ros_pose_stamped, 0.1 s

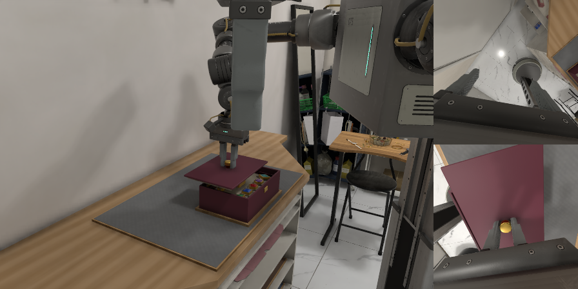R 405 -205 143, 0 0 -100, 88 -47 0, 23. L 396 511 492, 0 0 -100, 0 -100 0, 110. Base. Camera 408 815 552, 3 -95 -32, -100 -4 2
right_pose: {position: {x: 0.4051, y: -0.2045, z: 0.1433}, orientation: {x: 0.858, y: 0.513, z: 0.001, w: 0.001}}
right_gripper: {position: 0.0228}
left_pose: {position: {x: 0.3958, y: 0.5113, z: 0.4925}, orientation: {x: 1.000, y: 0.000, z: -0.001, w: 0.000}}
left_gripper: {position: 0.1100}
base: {forward: 0.0000, left: 0.0000, turn_left: 0.000}

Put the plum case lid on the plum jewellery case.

right_pose: {position: {x: 0.3718, y: -0.2127, z: 0.1413}, orientation: {x: 0.858, y: 0.513, z: -0.001, w: 0.000}}
right_gripper: {position: 0.0003}
left_pose: {position: {x: 0.3959, y: 0.5115, z: 0.4923}, orientation: {x: 1.000, y: 0.000, z: 0.000, w: 0.000}}
